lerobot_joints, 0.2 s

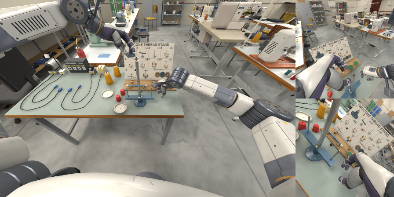R joints 73 26 -77 99 -131 71 -133, 586 -8 102, 0 0 -100, 90 43 0, 28, tips 15 25 124, 24 69 126, 6 68 125, -10 40 66, -21 39 60. L joints 122 56 -105 97 114 -51 42, 581 167 359, -9 -54 -83, -99 17 0, 30, tips 15 -25 124, 24 -69 125, 6 -69 125, -10 -40 66, -22 -39 59. Torso joints 608. Camera 128 12 558, 66 10 -74, 15 -99 0
{"right_j1.pos": 72.7, "right_j2.pos": 26.3, "right_j3.pos": -76.8, "right_j4.pos": 99.0, "right_j5.pos": -131.1, "right_j6.pos": 71.2, "right_j7.pos": -133.0, "right_grip.pos": 29, "right_thumb_x.pos": 14.9, "right_thumb_y.pos": 25.3, "right_thumb_z.pos": 124.5, "right_index_x.pos": 23.8, "right_index_y.pos": 68.7, "right_index_z.pos": 125.6, "right_middle_x.pos": 6.2, "right_middle_y.pos": 68.1, "right_middle_z.pos": 125.1, "right_ring_x.pos": -9.7, "right_ring_y.pos": 39.9, "right_ring_z.pos": 65.6, "right_little_x.pos": -21.5, "right_little_y.pos": 39.0, "right_little_z.pos": 59.6, "left_j1.pos": 122.0, "left_j2.pos": 55.7, "left_j3.pos": -104.8, "left_j4.pos": 97.5, "left_j5.pos": 113.7, "left_j6.pos": -51.4, "left_j7.pos": 41.5, "left_grip.pos": 31, "left_thumb_x.pos": 14.9, "left_thumb_y.pos": -24.5, "left_thumb_z.pos": 124.4, "left_index_x.pos": 24.0, "left_index_y.pos": -69.2, "left_index_z.pos": 125.2, "left_middle_x.pos": 6.0, "left_middle_y.pos": -69.2, "left_middle_z.pos": 124.9, "left_ring_x.pos": -10.2, "left_ring_y.pos": -40.1, "left_ring_z.pos": 65.7, "left_little_x.pos": -21.8, "left_little_y.pos": -38.9, "left_little_z.pos": 59.1, "t1.pos": 607.7}

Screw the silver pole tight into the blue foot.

{"right_j1.pos": 72.7, "right_j2.pos": 26.4, "right_j3.pos": -76.8, "right_j4.pos": 99.0, "right_j5.pos": -131.1, "right_j6.pos": 71.2, "right_j7.pos": -133.0, "right_grip.pos": 29, "right_thumb_x.pos": 14.7, "right_thumb_y.pos": 25.1, "right_thumb_z.pos": 124.4, "right_index_x.pos": 23.8, "right_index_y.pos": 68.6, "right_index_z.pos": 125.6, "right_middle_x.pos": 6.2, "right_middle_y.pos": 68.4, "right_middle_z.pos": 125.1, "right_ring_x.pos": -9.7, "right_ring_y.pos": 40.4, "right_ring_z.pos": 65.4, "right_little_x.pos": -21.3, "right_little_y.pos": 39.0, "right_little_z.pos": 58.9, "left_j1.pos": 116.6, "left_j2.pos": 59.9, "left_j3.pos": -103.1, "left_j4.pos": 98.7, "left_j5.pos": 117.7, "left_j6.pos": -45.1, "left_j7.pos": 40.8, "left_grip.pos": 32, "left_thumb_x.pos": 15.0, "left_thumb_y.pos": -23.9, "left_thumb_z.pos": 123.6, "left_index_x.pos": 24.0, "left_index_y.pos": -69.3, "left_index_z.pos": 125.2, "left_middle_x.pos": 6.0, "left_middle_y.pos": -69.3, "left_middle_z.pos": 124.9, "left_ring_x.pos": -10.3, "left_ring_y.pos": -40.0, "left_ring_z.pos": 65.7, "left_little_x.pos": -20.9, "left_little_y.pos": -39.7, "left_little_z.pos": 58.3, "t1.pos": 607.7}
